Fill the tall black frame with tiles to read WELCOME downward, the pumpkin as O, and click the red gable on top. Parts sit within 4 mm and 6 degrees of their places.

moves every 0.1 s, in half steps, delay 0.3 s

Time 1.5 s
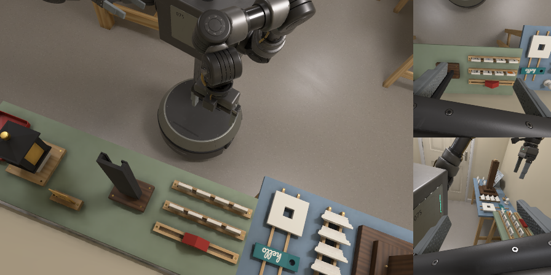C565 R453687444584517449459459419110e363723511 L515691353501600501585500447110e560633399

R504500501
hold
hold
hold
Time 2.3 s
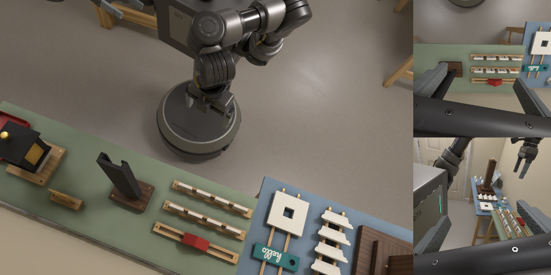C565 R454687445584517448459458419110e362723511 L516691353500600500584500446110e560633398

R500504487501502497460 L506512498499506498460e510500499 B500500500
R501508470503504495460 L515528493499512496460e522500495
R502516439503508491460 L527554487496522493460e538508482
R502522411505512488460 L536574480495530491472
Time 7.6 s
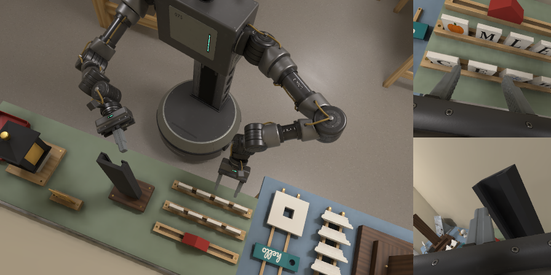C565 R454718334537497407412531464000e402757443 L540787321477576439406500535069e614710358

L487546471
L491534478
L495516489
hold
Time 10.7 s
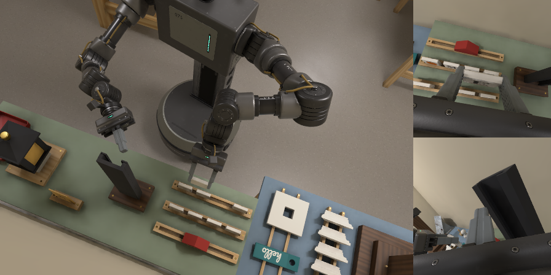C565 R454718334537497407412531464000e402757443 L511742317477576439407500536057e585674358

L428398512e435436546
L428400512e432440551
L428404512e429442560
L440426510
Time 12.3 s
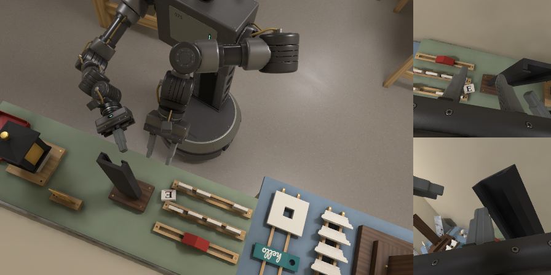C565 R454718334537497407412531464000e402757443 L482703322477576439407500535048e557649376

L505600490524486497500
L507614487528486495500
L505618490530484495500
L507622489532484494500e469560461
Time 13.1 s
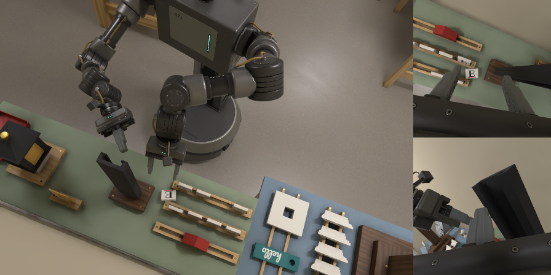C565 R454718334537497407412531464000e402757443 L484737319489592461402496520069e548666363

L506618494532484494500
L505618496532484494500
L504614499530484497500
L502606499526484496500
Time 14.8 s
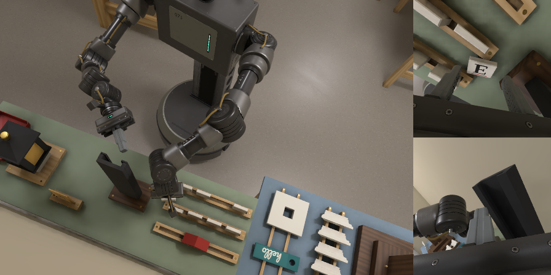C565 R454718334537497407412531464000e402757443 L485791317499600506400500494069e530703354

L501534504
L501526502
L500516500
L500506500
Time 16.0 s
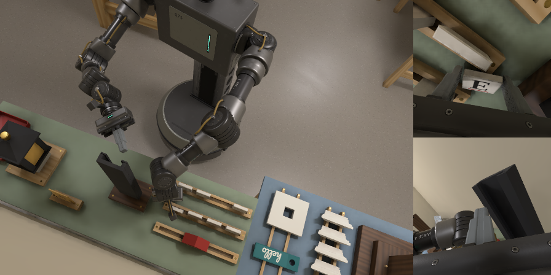C565 R454718334537497407412531464000e402757443 L485804318500600509400500495058e527713354

hold
L500486500
L500470500
L500442500
L501418502
L499396503498500501500
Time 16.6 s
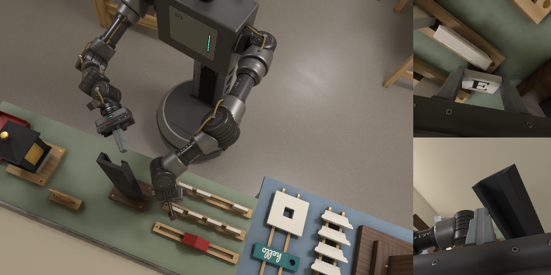C565 R454718334537497407412531464000e402757443 L485803318500600509400500495057e528713354

L495386506496502501500
L494384506486506502500
L491384505474510504500
L489382505466512504500
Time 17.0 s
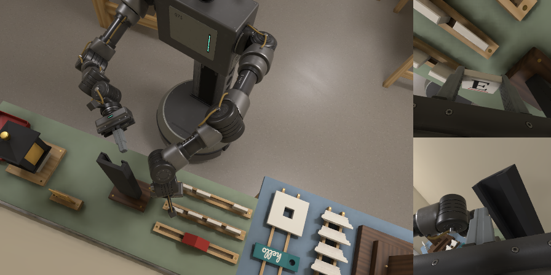C565 R454718334537497407412531464000e402757443 L485783318499600508400499496057e530699355

L487380506466512506500
L487380506466510506500
L487382504466510506500e528412535
L487382504466512504500e524412543
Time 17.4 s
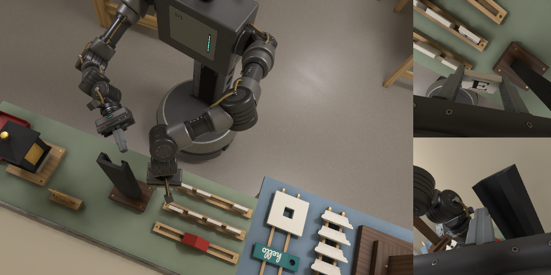C565 R454718334537497407412531464000e402757443 L483760319496599487400496504057e539682357

L487380506466512504500e521420546
L487380506466512506500e522432543
L487378506466512506500
L485378507466512506500
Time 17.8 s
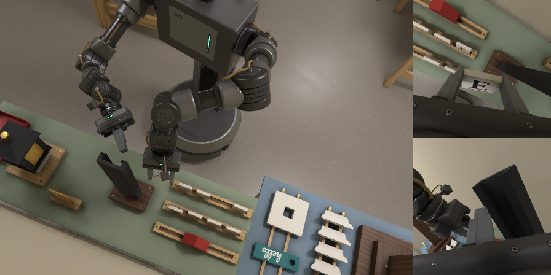C565 R454718334537497407412531464000e402757443 L480737320490593465401494512057e544665365

L482378508464512505500
L473386513464510505500
L459396517466510504500
L436422524468510506500
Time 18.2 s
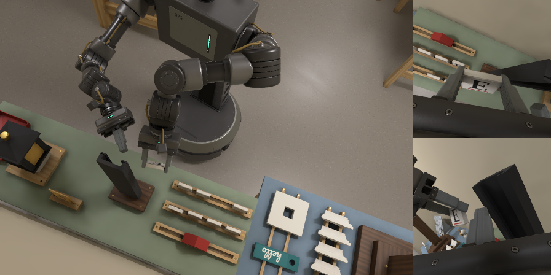C565 R454718334537497407412531464000e402757443 L477713321483582446403494522057e548653374

L417450528468510506500e449480543
L407482531470510505500e436492537
L410500528472510505500e434502529
L431510521478508505500e449510518
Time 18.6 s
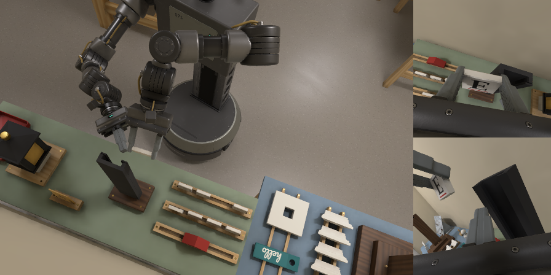C565 R454718334537497407412531464000e402757443 L468697325477570432404497529057e545648381

L458510513486506502500
L481506506492502502500
hold
hold
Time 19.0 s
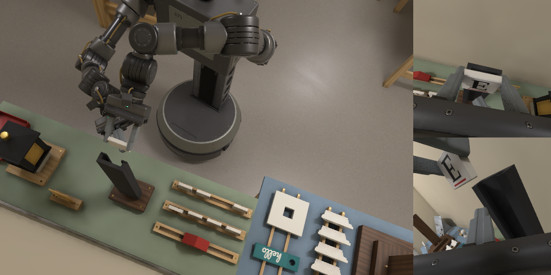C565 R454718334537497407412531464000e402757443 L452697330471556422406500535057e532648387

hold
R497500490 L498500492
R494500481 L495502483
R487498466 L487506466
R484498457 L484510457
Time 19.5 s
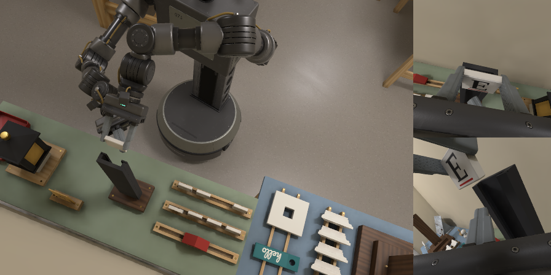C565 R454718334537497407412531464000e402757443 L451698330471554421406500535057e530648387

R485500459 L485510459500502500500
R489502470 L491506471
R494498487 L496502487
hold
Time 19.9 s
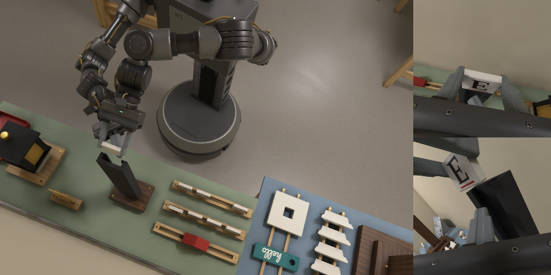C565 R451718327537497407412531464000e404754440 L449699323471555422406500535057e528652384

hold
R500500500
hold
hold
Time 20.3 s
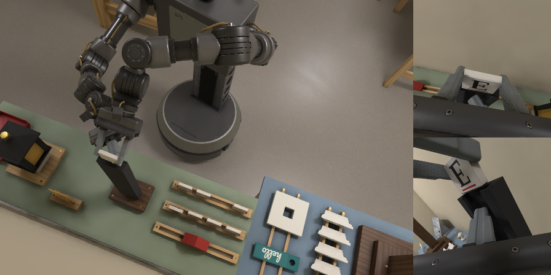C565 R450717324537497407412531464000e405753439 L448699321470555422407500536057e528653384

hold
L501504502
L500508500
L500512500
L500512500
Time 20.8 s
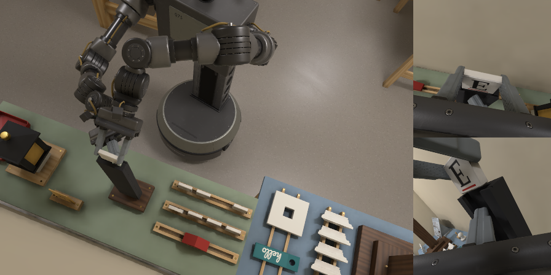C565 R450718324537497407412531464000e405753439 L448700321470555422407500536057e528653384

L500514500
L500514500
L500512500
L500512500
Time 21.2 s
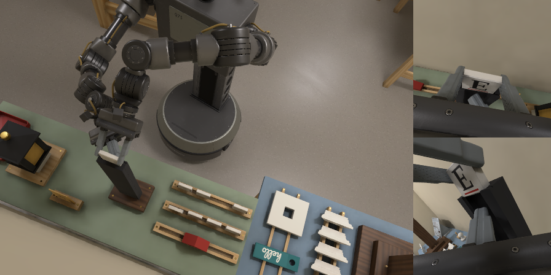C565 R450718324537497407412531464000e405753439 L448702321470554422407500536057e528654383

L500512500
L500512500
hold
hold
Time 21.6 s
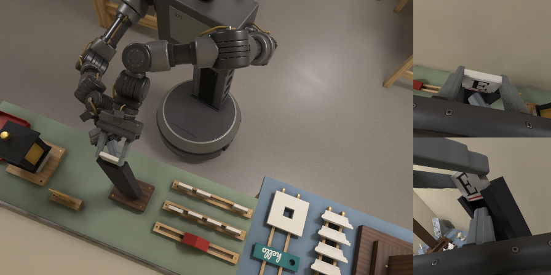C565 R450718324537497407412531464000e405753439 L448705321470555422407500536057e527655382

hold
L500500500500500500511
hold
hold
hold
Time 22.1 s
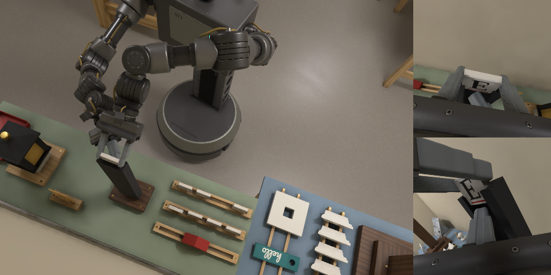C565 R450718324537497407412531464000e405753439 L447706321470555422407500536057e527655381

R500506500501502502500 L501494504
R498520501506504505500 L505484509
R498542501512506511500 L515472514
R498566501519508519500 L532462515
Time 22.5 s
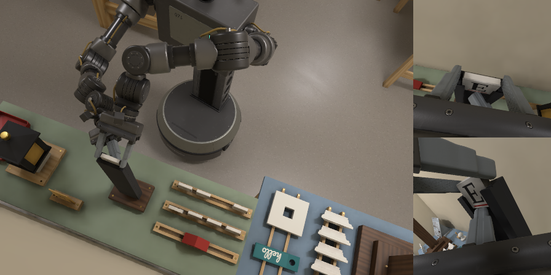C565 R450718324537497407412531464000e405753439 L447706321470555422407500536068e527655381

R501588502525510526500 L557464509502500499500e556466504
R499598503527510527500 L586476494504500499500e581470489
R499604503531510526500 L607494481506498498500e600480477
R498606501531508526500 L616510474506500498500e607494468
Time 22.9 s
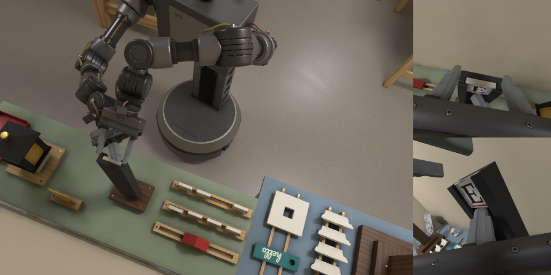C565 R450727324532508406408525471000e404753440 L451700323470554422407500536068e533650383

R498606501533508525500 L614528471508500498500e606504465
R496608501533508525500 L608546470507500496500
R499606503534506523500 L596564472505500496500
R499612503533504519500 L583582472506500498500
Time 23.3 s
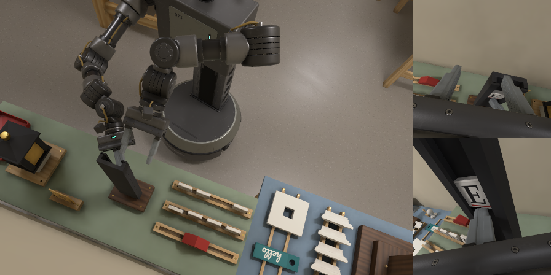C565 R449748325523532408403513480000e405752439 L472700320471557423407500536068e554648378

R499612503526504515500 L575594470508500498500
R499616503e523540505 L570598470e561566447
R499616503506502505500e516556518 L569598472505500496500e562572449
R499610503 L567598473506500498500
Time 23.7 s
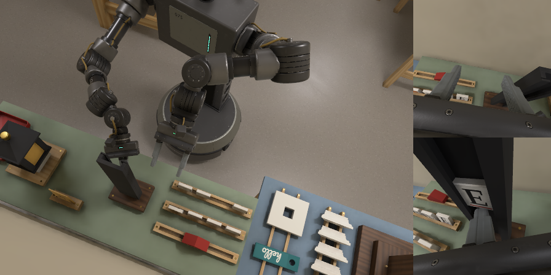C565 R449766325514552416401503486000e408751436 L488710315471560425407500536068e567653371

R501586502500500500500 L567596473508500498500e563582459
R502560506 L569598472506500498500e566586463
R503532510 L569598472506500498500
R507510517 L567598473506500498500e565582480
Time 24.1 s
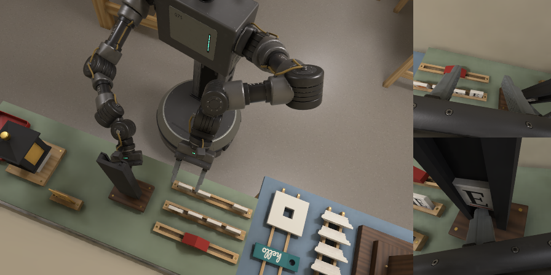C565 R449791325510558419401500487000e412761439 L504732309472564428407500536068e582670360

R510498524 L567596473506500498500e567590485
R511494528 L567596473506500498500
R508494525 L563600474506500498500
L554608479505500496500
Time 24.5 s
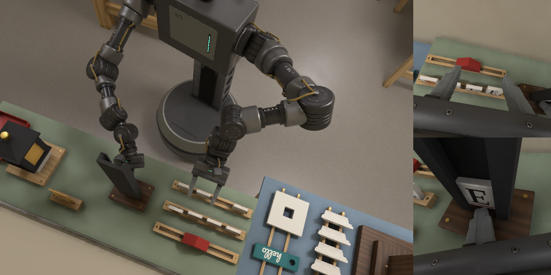C565 R450797327511557419401500487000e411764441 L517752303473568431407500536068e595687355

L539608486505500496500e528574495
L525606492504500499500
L513592496504500499500
L506564498
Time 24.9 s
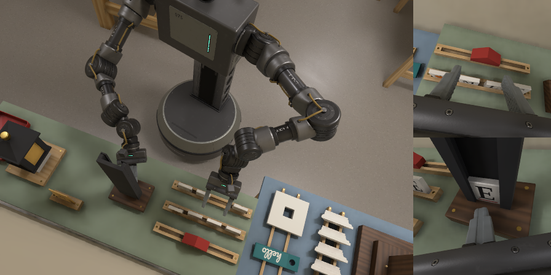C565 R451796331510557419401500487000e410765443 L529772299475571434407500536068e604702355

L500534500
L499514503
hold
hold
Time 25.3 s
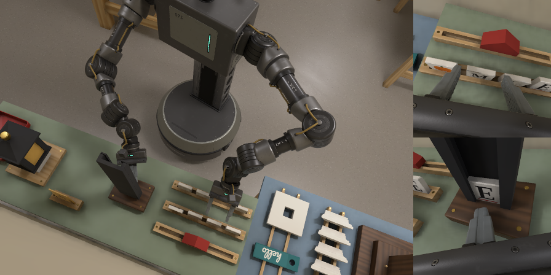C565 R451797331511558419401500487000e410765443 L531788298476573436407500536068e605710354

hold
hold
L500498500
L500498500
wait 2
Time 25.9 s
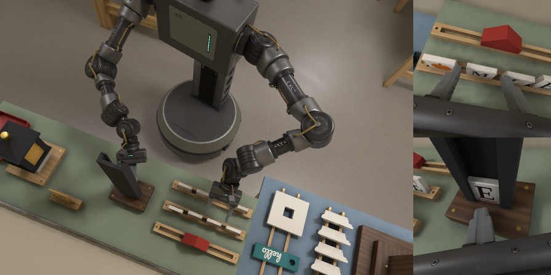C565 R451796331511557419401500487000e410765443 L531789298476572436407500536068e605710354

L496506495
L495516489
L492532480
L490540474
L491538478
L493526485
